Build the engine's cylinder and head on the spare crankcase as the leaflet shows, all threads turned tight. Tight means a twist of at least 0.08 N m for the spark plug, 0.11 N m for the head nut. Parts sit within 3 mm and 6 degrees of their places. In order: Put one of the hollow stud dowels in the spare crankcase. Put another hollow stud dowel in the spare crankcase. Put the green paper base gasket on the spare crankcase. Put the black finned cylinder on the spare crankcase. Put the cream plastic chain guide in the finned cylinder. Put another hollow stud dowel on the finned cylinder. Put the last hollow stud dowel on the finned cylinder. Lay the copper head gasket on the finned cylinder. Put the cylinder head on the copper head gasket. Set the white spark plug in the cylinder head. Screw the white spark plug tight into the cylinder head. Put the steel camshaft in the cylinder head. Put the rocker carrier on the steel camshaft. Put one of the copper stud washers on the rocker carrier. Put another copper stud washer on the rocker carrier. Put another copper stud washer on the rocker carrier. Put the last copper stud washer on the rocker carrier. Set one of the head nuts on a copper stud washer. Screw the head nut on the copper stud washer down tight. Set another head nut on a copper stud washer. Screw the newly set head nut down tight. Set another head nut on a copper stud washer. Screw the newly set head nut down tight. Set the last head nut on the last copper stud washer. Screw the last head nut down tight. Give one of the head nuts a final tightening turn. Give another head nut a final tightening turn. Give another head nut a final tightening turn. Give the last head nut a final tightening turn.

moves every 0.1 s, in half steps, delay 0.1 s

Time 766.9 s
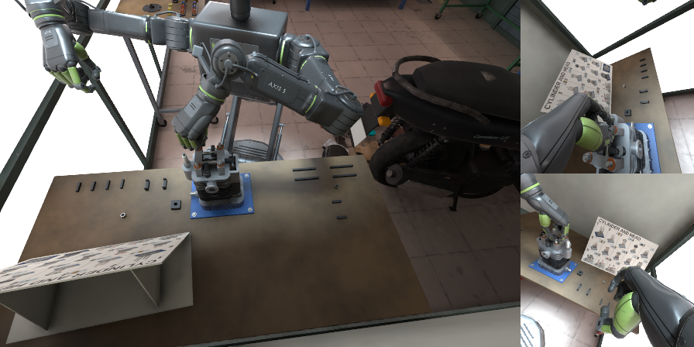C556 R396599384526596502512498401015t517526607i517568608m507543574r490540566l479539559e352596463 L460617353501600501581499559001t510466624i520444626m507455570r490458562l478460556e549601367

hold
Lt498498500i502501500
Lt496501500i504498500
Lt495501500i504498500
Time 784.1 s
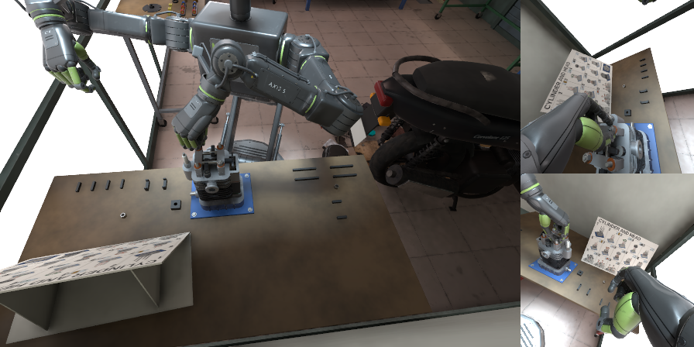C556 R396599384526596502512498401015t517526607i517568608m507543574r490540566l479539559e352596463 L460618353501600501581499559002t513466624i517444626m507455570r490458562l478460556e549601367

Lt501483496
Lt502482496i502516494
hold
Li498515495
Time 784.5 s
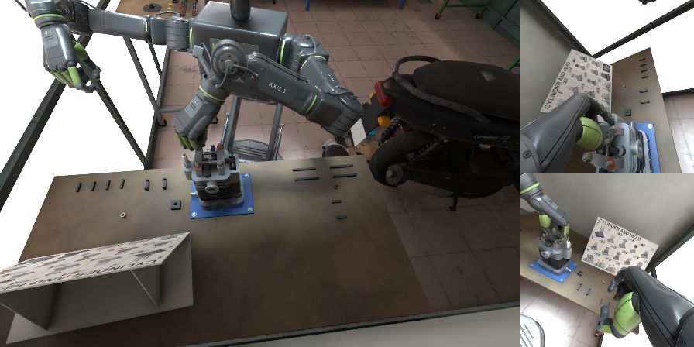C556 R396599384526596502512498401015t517526607i517568608m507543574r490540566l479539559e352596463 L461618353501600501581499559000t509464624i522445626m507455570r490458562l478460556e549601367

Lt497500500i503500500
Lt495502500i505498500
Lt496503500i503496500
Lt501505500i499495500
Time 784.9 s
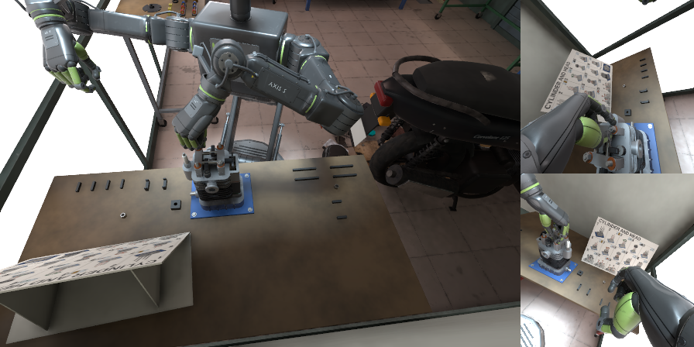C556 R396599384526596502512498401015t517526607i517568608m507543574r490540566l479539559e352596463 L461618353501600501581499559000t505464624i526446626m507455570r490458562l478460556e549601367

Lt508507500i493494500
Lt512506500i489495500
Lt510502500i491498500
Lt506496499i496504499
